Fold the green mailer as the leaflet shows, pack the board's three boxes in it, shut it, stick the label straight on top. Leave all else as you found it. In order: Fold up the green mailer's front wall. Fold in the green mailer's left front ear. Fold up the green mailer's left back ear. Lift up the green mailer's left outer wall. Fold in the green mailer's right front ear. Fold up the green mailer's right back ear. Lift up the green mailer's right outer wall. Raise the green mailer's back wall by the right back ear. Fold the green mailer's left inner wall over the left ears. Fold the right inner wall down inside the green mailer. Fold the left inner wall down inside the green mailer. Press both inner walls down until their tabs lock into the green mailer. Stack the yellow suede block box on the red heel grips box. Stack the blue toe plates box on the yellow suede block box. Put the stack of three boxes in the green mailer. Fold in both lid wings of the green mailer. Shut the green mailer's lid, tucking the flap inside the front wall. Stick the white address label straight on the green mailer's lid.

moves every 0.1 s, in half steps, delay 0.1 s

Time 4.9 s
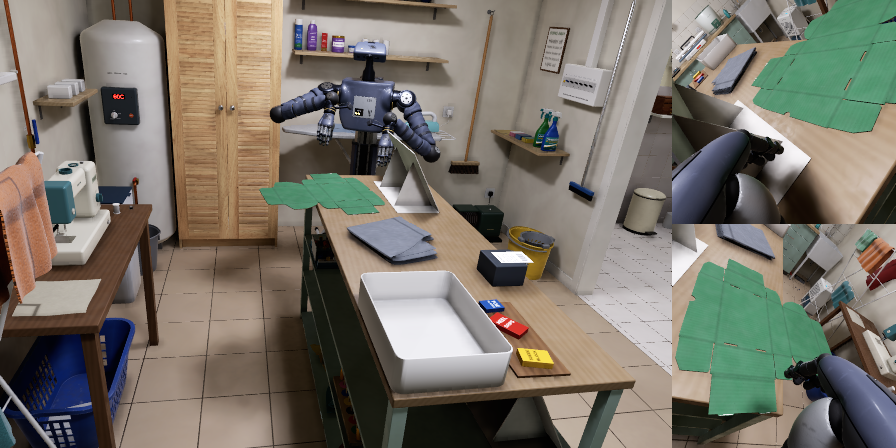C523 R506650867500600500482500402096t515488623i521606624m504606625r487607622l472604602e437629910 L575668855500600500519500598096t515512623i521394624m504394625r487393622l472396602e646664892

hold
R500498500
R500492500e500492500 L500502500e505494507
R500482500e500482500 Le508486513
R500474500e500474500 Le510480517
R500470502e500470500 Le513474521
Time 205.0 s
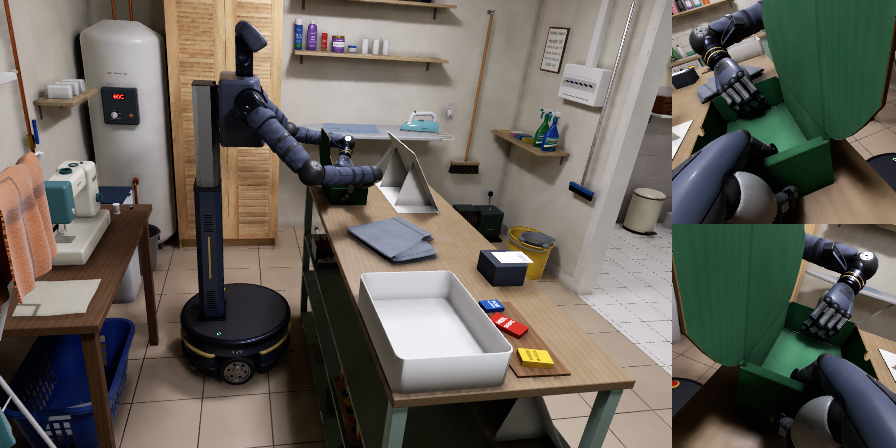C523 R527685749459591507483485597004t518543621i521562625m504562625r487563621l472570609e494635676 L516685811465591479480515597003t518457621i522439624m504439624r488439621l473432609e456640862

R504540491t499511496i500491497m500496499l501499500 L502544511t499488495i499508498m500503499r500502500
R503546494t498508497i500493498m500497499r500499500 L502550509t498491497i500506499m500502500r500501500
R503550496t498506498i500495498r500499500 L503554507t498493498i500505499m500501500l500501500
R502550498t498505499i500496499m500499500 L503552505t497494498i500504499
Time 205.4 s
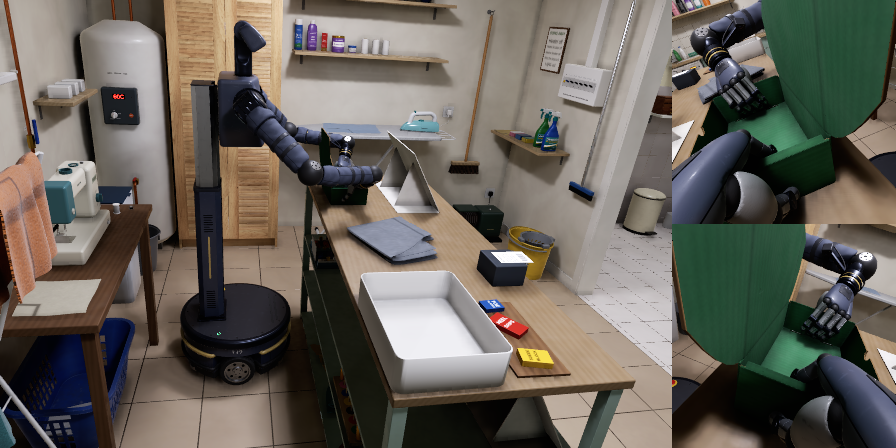C523 R527685750461592508483485597005t519541622i521560624m504560624r487562621l472570609e494635677 L516686811467592479480515597005t519459622i521440624m504439624r488439621l472431609e456641862

R502546498t497505499i500498500 L502548502t497494498i500502499m500499500
R500542498t498505499 Lt497494498
Rt498505499i500499500 Lt497494498
Rm500501500 Li499500500
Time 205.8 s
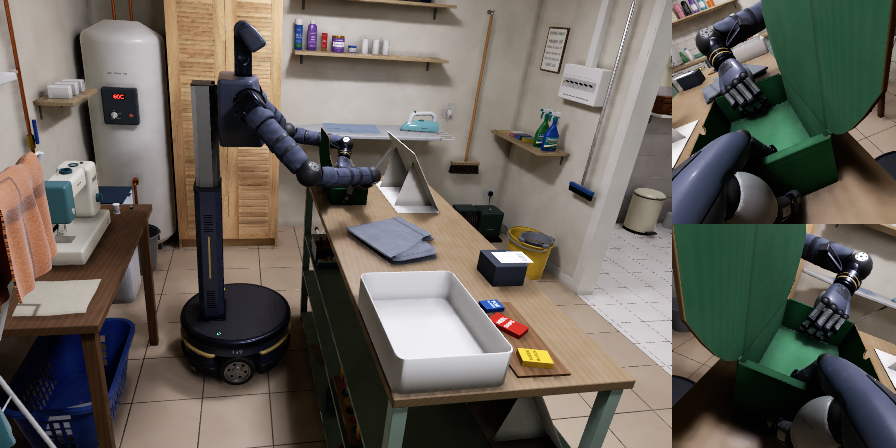C523 R527687750463593509484484597007t518537623i521559624m504560624r487561621l472569609e493636676 L517687810471593478478516596007t519462623i521441624m504439624r488440621l472432609e455642862

Rt498505498
Ri500501500 L499544506t497494498
R500544498 L499548504
R500548498 L499552504
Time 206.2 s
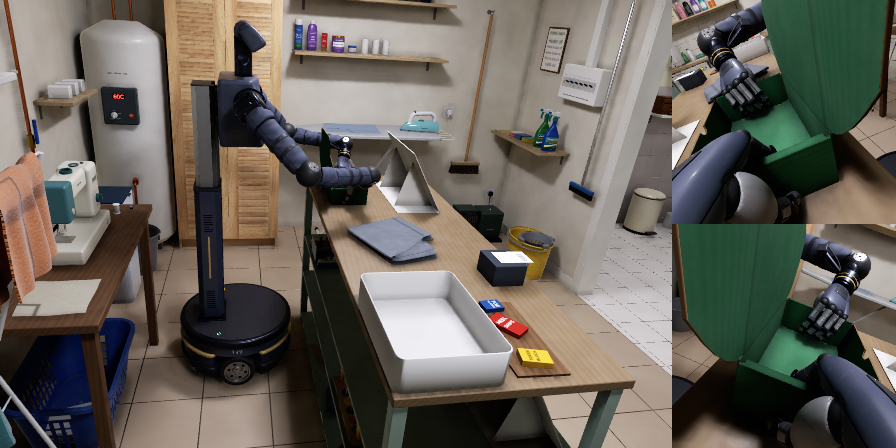C523 R528687750464593510485484597009t518537623i521559624m504561624r487561621l472569609e492636676 L517687810471593477478516596008t519463623i520441624m504438624r488440621l472432609e454642862

R498550498 L499554504
R498550498 L499556504r500499501
Rt498506499
Lr499498501
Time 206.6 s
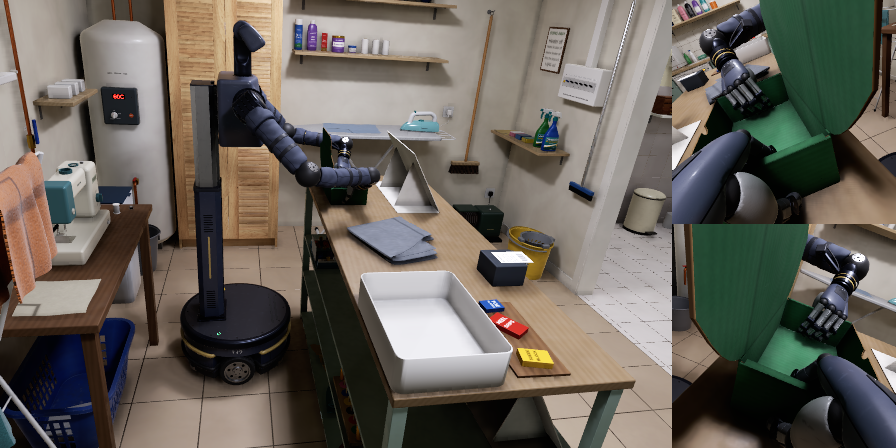C523 R528687751465593511485483597010t518536623i521560624m504561624r488561621l471569609e492637676 L517687810472593477477517596009t519464623i520441624m504438624r488441620l471432609e454642862

hold
hold
R498538498t498506498 L499544504t497493498i501499500m500499500
R498528500t498501499i500503500m500503500r500504501l501502500 L500534502t497498500i501496501m500496501r499494502l501498500
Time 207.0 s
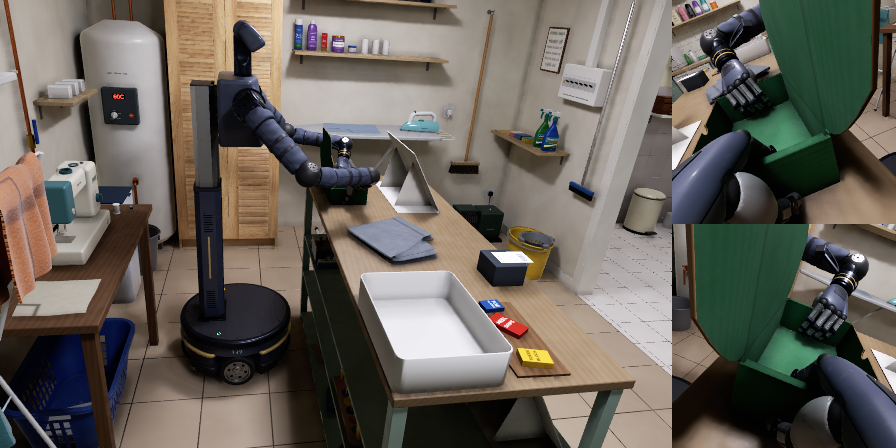C523 R528687751465593511485483597010t518535624i521560624m504561624r488561621l471569609e492637676 L517687810473593477477517596010t518464623i520441624m504438624r488441620l471432609e454642862

R500520500t498491500i500510501m500509501r500509501l501505500 L500524500t497509501i501490502m500491501r500493501l501494500
R498510500t498485501i500513501m500512501r500510500l501507500 L500514502t497515501i500487502m500489501r500489501l500493500
R500502500t498486501i500511501m500510501r500510500l501507500 L500506502t498515500i500490500r500489500l501494500
R500492500t499492500m500505500 L500496502t499509500r500492500l501495500
